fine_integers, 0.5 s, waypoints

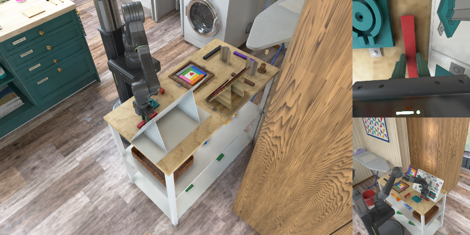R 526 -334 864, 0 0 -100, 100 2 0, 21. Base. Camera 1271 -834 1949, -45 44 -78, 73 68 -4
52568,-33432,86406,21991,22427,-49,2072,0,0,0

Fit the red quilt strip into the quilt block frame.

52492,-33038,88889,21981,22417,-48,1551,8,59,-2
